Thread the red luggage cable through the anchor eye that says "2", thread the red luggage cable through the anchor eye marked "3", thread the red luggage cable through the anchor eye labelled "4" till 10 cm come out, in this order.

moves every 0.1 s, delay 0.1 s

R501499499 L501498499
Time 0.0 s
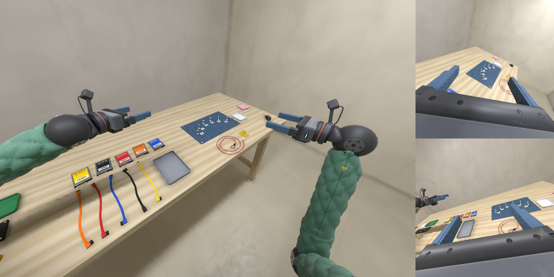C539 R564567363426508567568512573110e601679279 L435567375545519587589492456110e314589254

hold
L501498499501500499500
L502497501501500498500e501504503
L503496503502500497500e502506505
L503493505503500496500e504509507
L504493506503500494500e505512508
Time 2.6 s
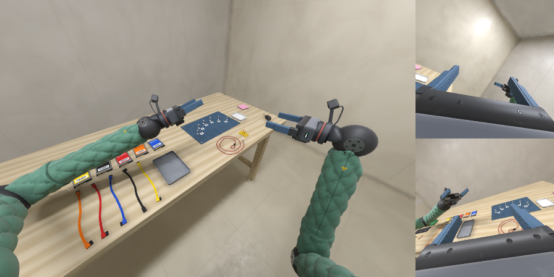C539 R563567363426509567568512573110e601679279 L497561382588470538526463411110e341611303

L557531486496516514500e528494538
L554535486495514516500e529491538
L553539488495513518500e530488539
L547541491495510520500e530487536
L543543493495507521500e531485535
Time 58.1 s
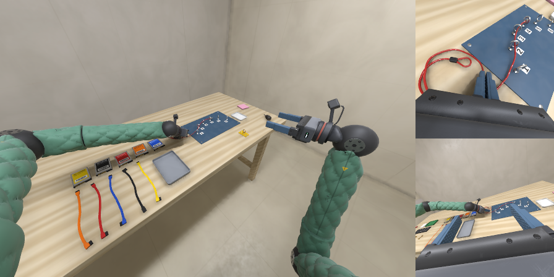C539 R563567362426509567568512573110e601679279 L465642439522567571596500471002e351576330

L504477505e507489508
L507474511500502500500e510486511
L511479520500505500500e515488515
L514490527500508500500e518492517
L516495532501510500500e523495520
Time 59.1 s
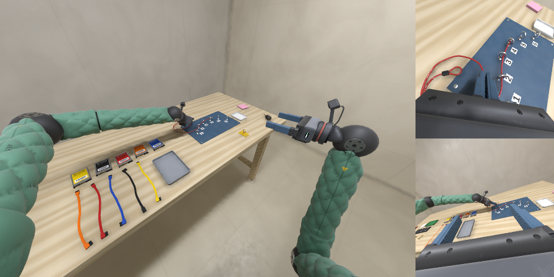C539 R563567362426508567568512573110e601679278 L475635460535567565588500453002e363567342

L505514509
L503511506
L502506502e510504506
hold
hold
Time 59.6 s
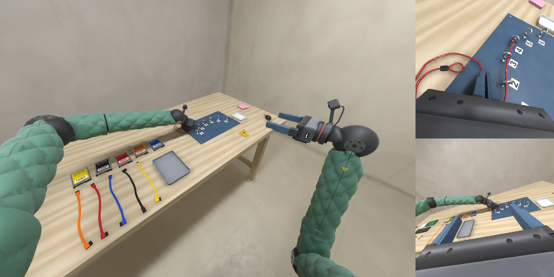C539 R563568362426509567568512573110e601679278 L477641464536567565588500452002e368571344

hold
hold
hold
L500498499
hold
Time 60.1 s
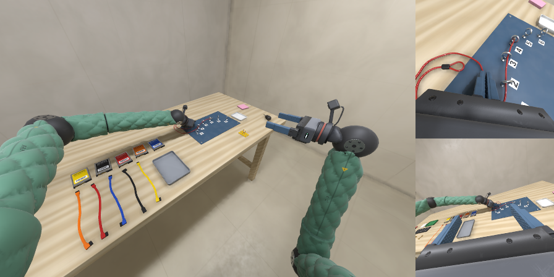C539 R563568362426508567568512573110e600679278 L477641464536567565588500452002e368571345

hold
hold
hold
hold
hold
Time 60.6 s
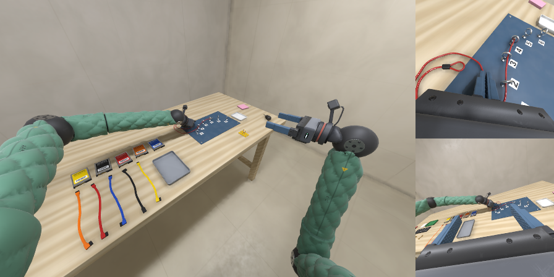C539 R563568362426508567568512573110e600679278 L477641464536567565588500452002e368571345

hold
hold
hold
hold
hold
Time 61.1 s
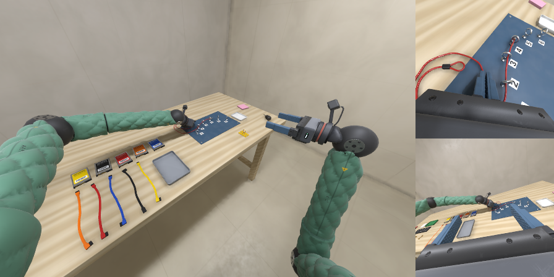C539 R563568362426508567568512573110e600679278 L477641464536567565588500452002e368571345

hold
hold
hold
hold
hold
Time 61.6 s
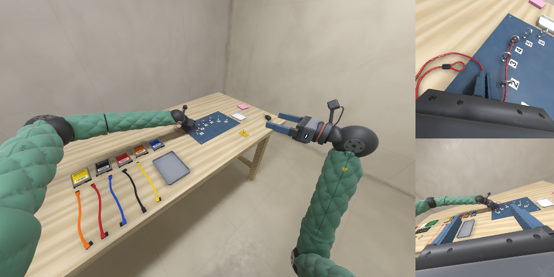C539 R563568362426508567568512573110e600679278 L477641464536567565588500452002e368571345

hold
hold
hold
hold
hold
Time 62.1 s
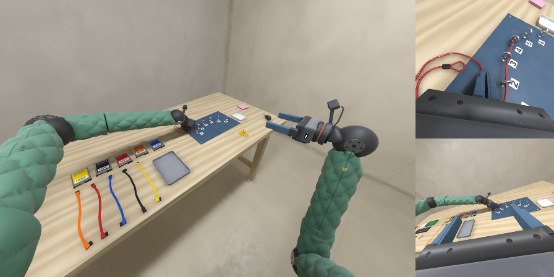C539 R563568362426508567568512573110e600679278 L477641464536567565588500452002e368571345

hold
hold
hold
hold
hold
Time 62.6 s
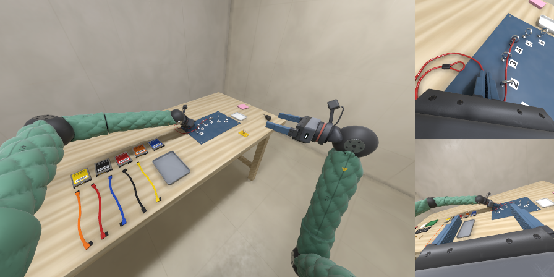C539 R563568362426508567568512573110e600679278 L477641464536567565588500452002e368571345

hold
hold
hold
hold
hold
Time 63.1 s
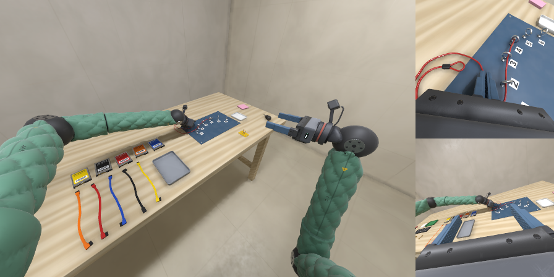C539 R563568362426508567568512573110e600679278 L477641464536567565588500452002e368571345

hold
hold
hold
L501498499500500500515
hold
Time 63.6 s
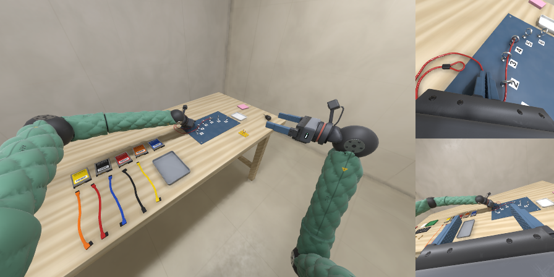C539 R563568362426508567568512573110e600679278 L477641464536567565588500452002e368571345

hold
L500499499
hold
L500494499
L500487499
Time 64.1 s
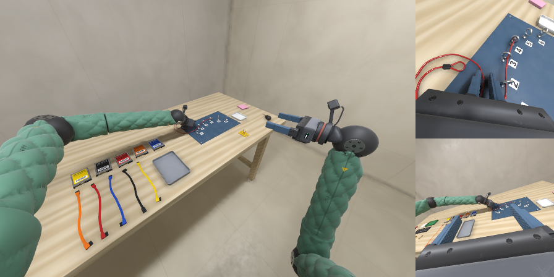C539 R563568362426508567568512573110e600679278 L477641464536567565588500452017e368571345

L501477499
L503468500500500500516e505483505
L512468506499502501500e513481510
L525478514498505502500e530485520
L536492520496508503500
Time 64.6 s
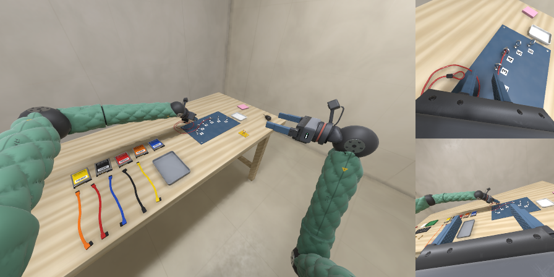C539 R563567362426508567568512573110e601678278 L481628467537567564587500450033e369564346

L541496524496509503500
L542500523497508502500
L541500523497508502500
L536501520497507502500
L529503517498505502500
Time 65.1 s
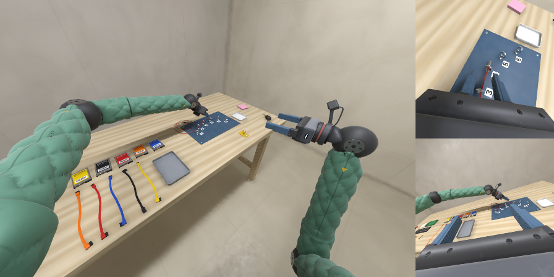C539 R563568362426508567568512573110e600679277 L501629479542573553578500438033e390563357

L519505512499503501500
L509505507
L503504503
hold
L500499499
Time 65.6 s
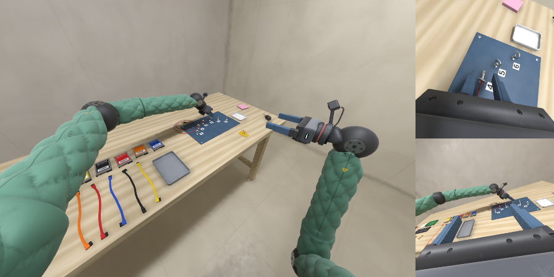C539 R563568362426508567568512573110e600679277 L508632484544575550576500435033e403566361

hold
hold
L499498499
hold
hold
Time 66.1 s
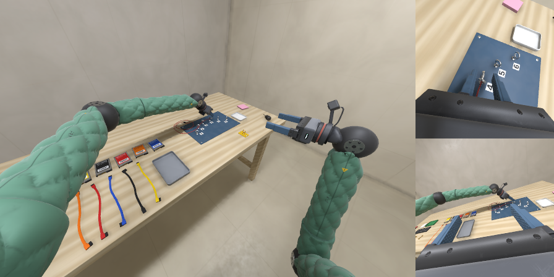C539 R563568362426508567568512573110e600679277 L508632484543575551576500435033e403566362

L498498499
hold
hold
L499498498
hold
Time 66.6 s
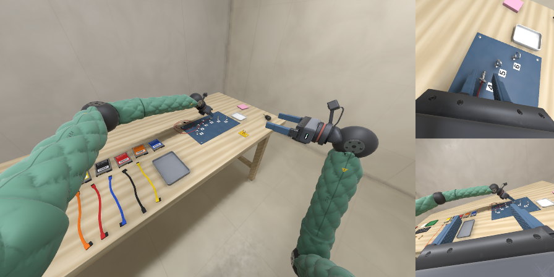C539 R563568362426508567568512573110e600679277 L508632484543575551576500435033e403566362

L500499499500501500500
L503503501499504501500
L505509503498507503500
L506513505496509505500
L506515505495510505500
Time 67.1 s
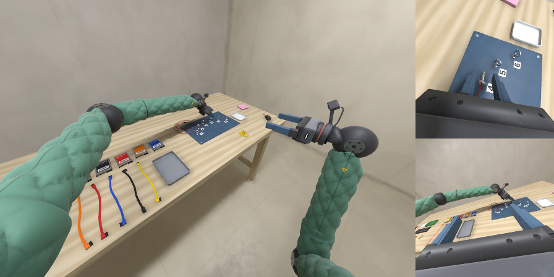C539 R563568362426508567568512573110e600679277 L509635486545577546571500430033e406569362

L507513504496510504500
L505510503497508503500
L502504501499505502500
hold
L499497499500500500500
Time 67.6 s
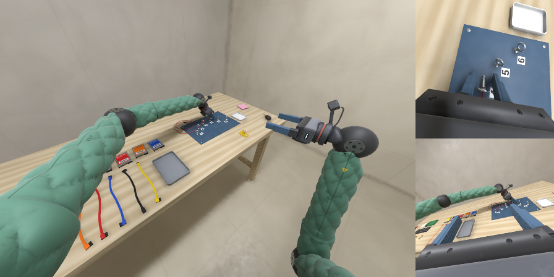C539 R563568361426508567568512573110e600679277 L512641487546582535561500421033e416574364

L499497499500499500466
hold
L499499499
hold
hold
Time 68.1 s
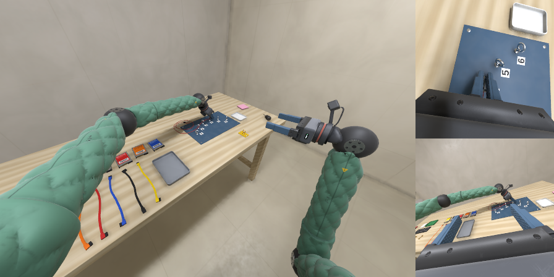C539 R563568362426508567568512573110e600679277 L512641488545582535561500421007e417574364

hold
hold
hold
L502496503501499499500
L506495508502497497500
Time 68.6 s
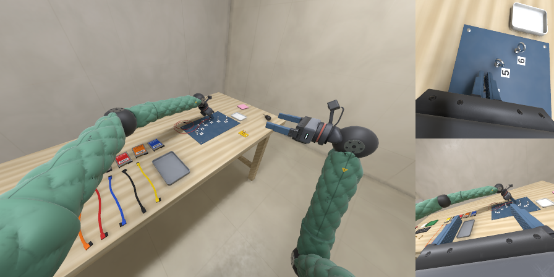C539 R563568362426508567568512573110e600679277 L512641488545582535562500421007e417574364

L510494513503495496500
L512494516504493496500
L515495518505492495500
L516497519506492495500
L517499518507492495500
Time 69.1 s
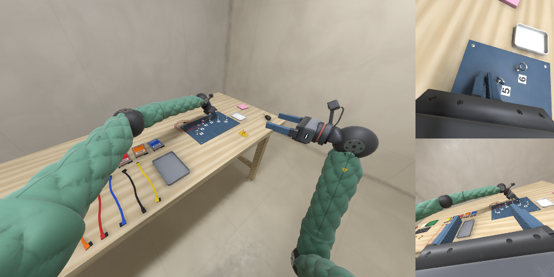C539 R563568362426508567568512573110e600679277 L518640496547576545570500428007e424575365

L516499519507491495500
L517501519506491495500
L516501518506492495500
L514501514505493496500
L509499509504495497500
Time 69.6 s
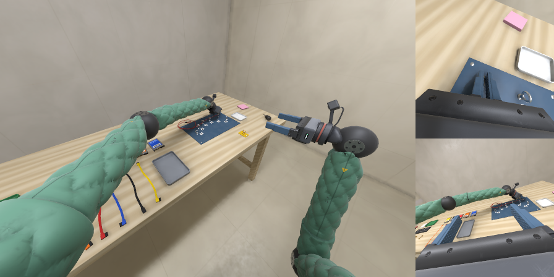C539 R563568362426508567568512573110e600679277 L527641507545567559579500439007e438579366

L505497504503497498500
hold
hold
hold
hold
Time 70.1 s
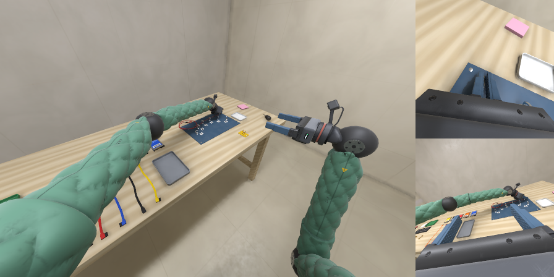C539 R563568361426508567568512573110e600679277 L529641509544564562581500442007e443580366

hold
L500497497
hold
hold
hold
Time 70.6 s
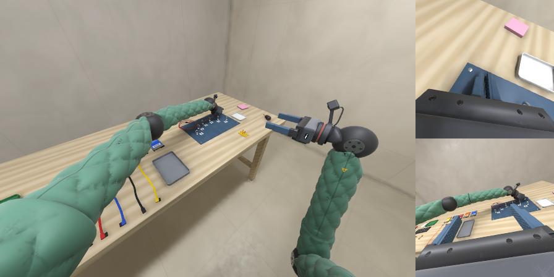C539 R563568362426508567568512573110e600679277 L529641509544565562581500442007e443580366

hold
hold
hold
hold
hold
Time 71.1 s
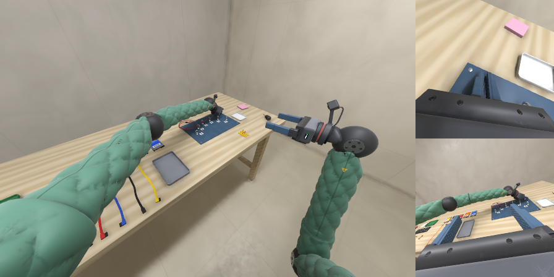C539 R563568362426508567568512573110e600679277 L529641509544565562581500442007e443580366

hold
hold
hold
L499497498500500500519
hold
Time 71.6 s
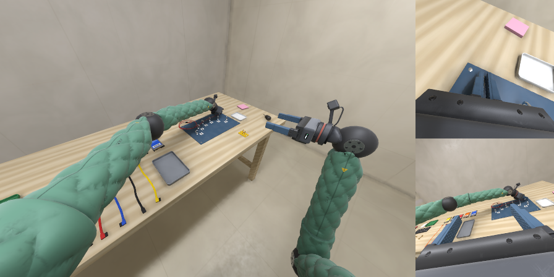C539 R563568362426508567568512573110e600679277 L529641509544565562581500442007e443580366

hold
hold
hold
hold
L499495497
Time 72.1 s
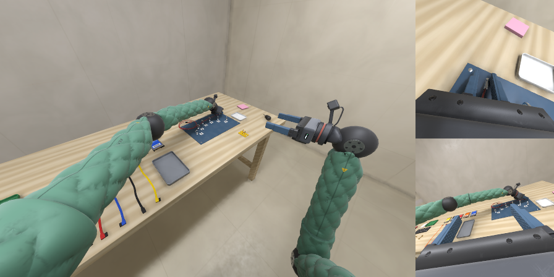C539 R563568361426508567568512573110e600679277 L529641509544565562581500442026e444580366

L499490497
L499483497
L498473497
L498464495500500500540
L495459488501499500540
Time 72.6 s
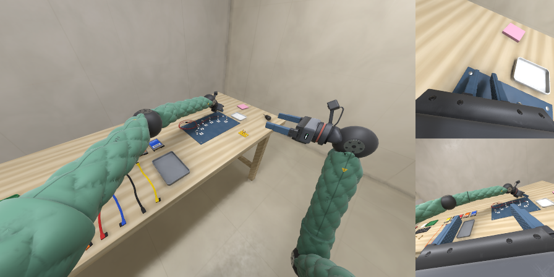C539 R563568361426508567568512573110e600679277 L529634509544565562581500442026e441576366

L493460479501497500540
L488465470500496500540e465469500
L488470464499496500540e466469498
L487474464500496500540e468472496
L489477467500496500528
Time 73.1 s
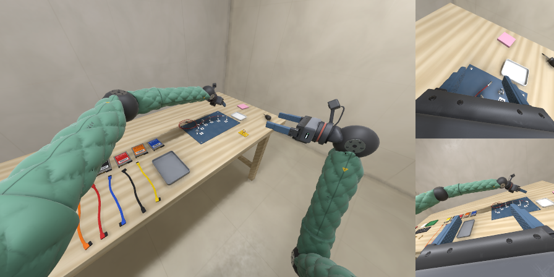C539 R563567361426508567568512573110e600679278 L525616497541564565585500447093e423558366

L492483476499497500500
L495489484499498500500
L498496492
hold
hold
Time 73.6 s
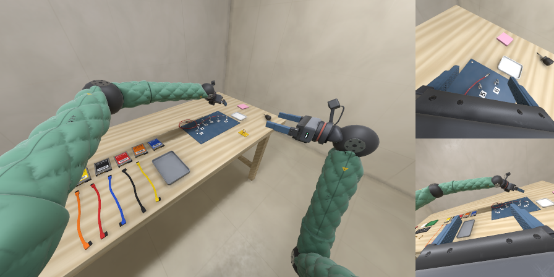C539 R563567362426508567568512573110e600679278 L522610488538564566587500450110e412549364

L499498498
hold
hold
hold
hold
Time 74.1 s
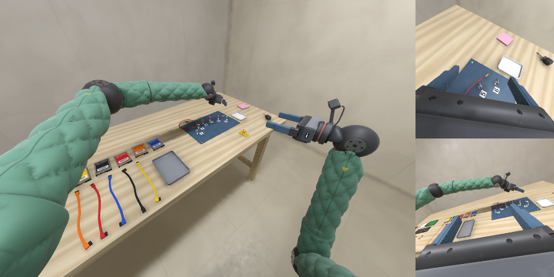C539 R563567362426508567568512573110e600679278 L522610488538564566587500450110e412549364

hold
hold
L500499498
hold
hold
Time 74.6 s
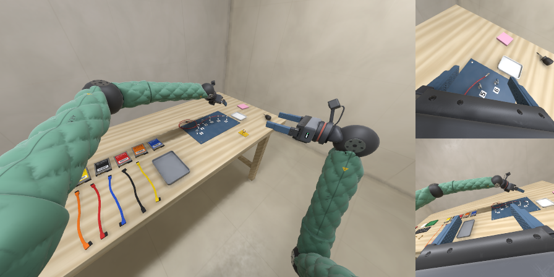C539 R563567362426508567568512573110e600679278 L523611488538565566587500450110e412549364

L499498499
hold
hold
hold
hold
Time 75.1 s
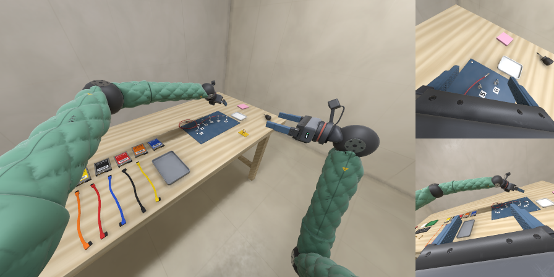C539 R563567362426508567568512573110e600678278 L523610488538565566587500450110e412549364

hold
hold
hold
hold
hold
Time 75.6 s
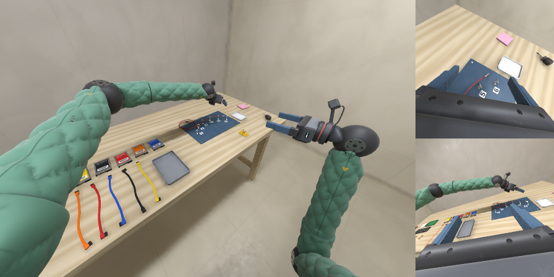C539 R563567362426508567568512573110e600678278 L523610488538565566587500450110e412549364

hold
hold
hold
hold
hold
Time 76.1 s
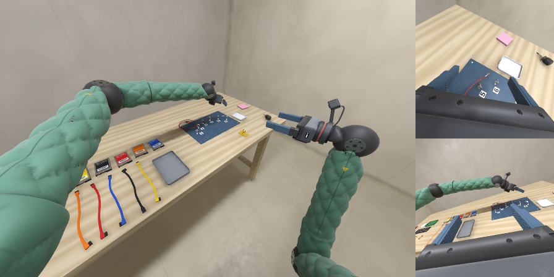C539 R563567362426508567568512573110e600678278 L523610488538565566587500450110e412549364

done
